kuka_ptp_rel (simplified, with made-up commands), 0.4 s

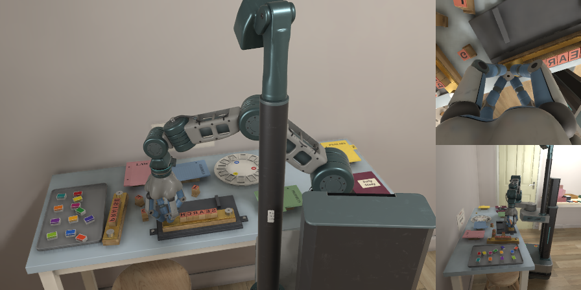R joints 4 -92 42 72 0 66 -129, 237 468 61, 0 0 -100, -80 -61 0, 18, tips 0 -18 156, 19 0 156, 0 18 156, -18 0 156. Torso joints 503. Base. Camera -758 191 920, 85 9 -52, 8 -100 -4

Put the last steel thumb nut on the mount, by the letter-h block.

PTP_REL {A1 0.04, A2 0.26, A3 -0.31, A4 -0.08, A5 -0.01, A6 0.37, A7 -0.28}
GRIP(2.8)
